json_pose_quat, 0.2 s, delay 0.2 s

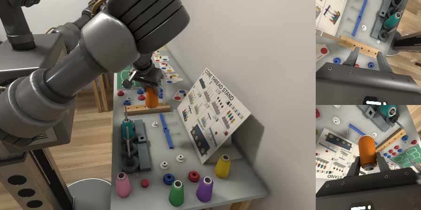R 443 -38 298, 29 30 -91, -73 68 0, 45. L 439 232 243, 2 -42 -91, -100 -6 0, 52. Base. Camera 291 -661 675, 22 79 -57, 96 -27 1
{"right": {"position": [0.443, -0.038, 0.298], "rotation": [0.197, -0.389, 0.896, 0.084], "gripper": 0.045}, "left": {"position": [0.439, 0.232, 0.243], "rotation": [0.150, 0.712, -0.668, 0.157], "gripper": 0.052}, "base": [0.000, 0.000, 0.000]}

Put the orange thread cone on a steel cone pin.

{"right": {"position": [0.383, 0.042, 0.269], "rotation": [0.194, -0.422, 0.880, 0.095], "gripper": 0.035}}
